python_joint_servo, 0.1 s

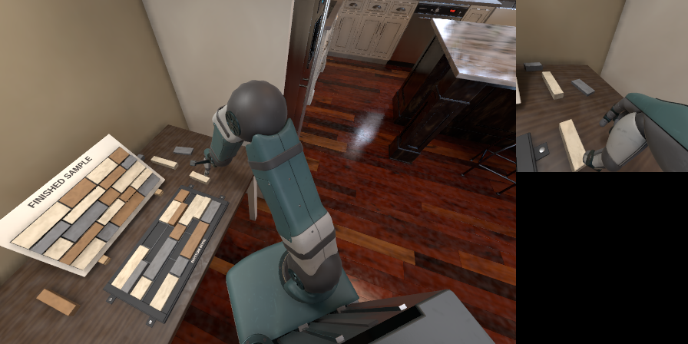R joints -17 32 119 -13 33, 587 190 900, 6 36 -93, 99 -16 0, 30, tips 15 15 124, 15 79 125, 6 43 74. Torso joints 629. Base. Camera 10 149 1573, 57 -20 -80, -33 -94 0
arm.servo_j([-0.290, 0.562, 2.069, -0.222, 0.580])
arm.gripper.move(0.030)
arm.move_thumb(0.015, 0.015, 0.124)
arm.move_index(0.015, 0.079, 0.125)
arm.move_middle(0.006, 0.043, 0.074)
torso.move(0.629)
base.move(0.000, 0.000, 0.000)

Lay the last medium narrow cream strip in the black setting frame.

arm.servo_j([-0.303, 0.590, 2.053, -0.238, 0.587])
arm.move_middle(0.006, 0.044, 0.075)
